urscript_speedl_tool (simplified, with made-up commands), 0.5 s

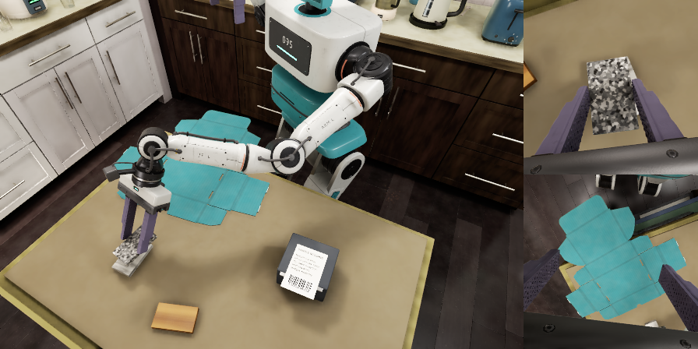R -92 332 871, 0 100 0, 53 0 -85, 128. L -314 696 405, -30 85 -43, -79 3 61, 54. Base. Camera 1632, 0 75 67, 100 0 0

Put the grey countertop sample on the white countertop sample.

right: speedl(in_tool([0.000, 0.000, 0.000, 0.00, 0.00, 0.00]), a=5)
right: rq_move(0)
left: speedl(in_tool([-0.018, 0.033, 0.084, 0.18, 0.15, -0.36]), a=5)
left: rq_move(113)
set_base([0.000, 0.000, 0.000])
